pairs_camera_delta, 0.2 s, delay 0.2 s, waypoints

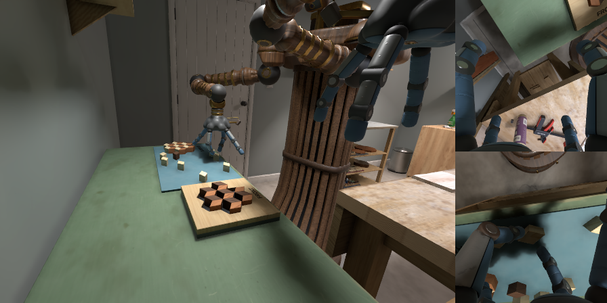R -58 -7 1063, -4 95 30, -53 23 -82, 39, tips 0 -29 179, 146 0 158, 0 29 179, -144 0 160. L 244 -44 316, -4 95 30, -59 -26 76, 195, tips 0 110 179, 110 0 179, 0 -110 179, -110 0 179. Base. Camera 377, 4 -95 -30

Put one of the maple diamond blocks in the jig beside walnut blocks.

R: position x=+0 y=+15 z=+5 grip=-1 thumb thumb_x=+0 thumb_y=+1 thumb_z=+0 index index_x=+0 index_y=+0 index_z=+0 middle middle_x=+0 middle_y=+0 middle_z=+0 ring ring_x=-3 ring_y=+0 ring_z=-3 | L: position x=+0 y=+0 z=+0 | base forward=+0 left=+0 turn_left=+0.0
